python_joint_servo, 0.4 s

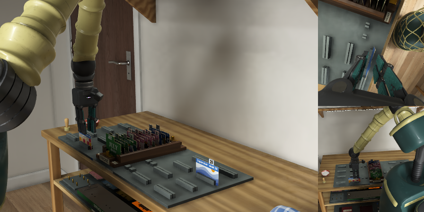R joints 135 -4 33 109 -37 -36 -11, 635 80 87, 0 0 -100, -93 36 0, 24. Torso joints 602. Camera -486 -1029 541, 80 56 -24, 57 -82 -2
arm.servo_j([2.351, -0.067, 0.580, 1.900, -0.641, -0.621, -0.190])
arm.gripper.move(0.024)
torso.move(0.602)

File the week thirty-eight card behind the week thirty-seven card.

arm.servo_j([2.354, -0.065, 0.583, 1.901, -0.639, -0.625, -0.191])
arm.gripper.move(0.000)
